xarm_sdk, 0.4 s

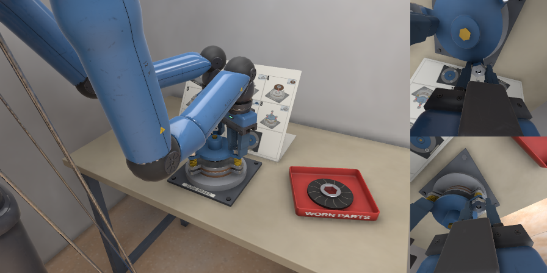R 446 -189 119, -1 1 -100, -27 -96 0, 33. L 498 -68 119, 0 0 -100, -23 97 0, 33. Base. Camera -140 -574 586, 65 56 -52, 63 -77 -4
right.set_servo_cartesian([445.6, -188.8, 119.4, -179.8, 0.6, -16.0])
right.set_gripper_position(297)
left.set_servo_cartesian([498.1, -67.8, 118.5, -180.0, 0.1, -166.9])
left.set_gripper_position(297)
base.move(0.0, 0.0, 0.0)

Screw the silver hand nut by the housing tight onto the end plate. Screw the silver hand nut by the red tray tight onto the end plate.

right.set_servo_cartesian([449.6, -189.6, 119.0, -179.9, 0.1, -50.3])
right.set_gripper_position(406)
left.set_servo_cartesian([498.3, -67.8, 118.3, -180.0, 0.1, -200.7])
left.set_gripper_position(406)
base.move(0.2, 0.0, 0.0)
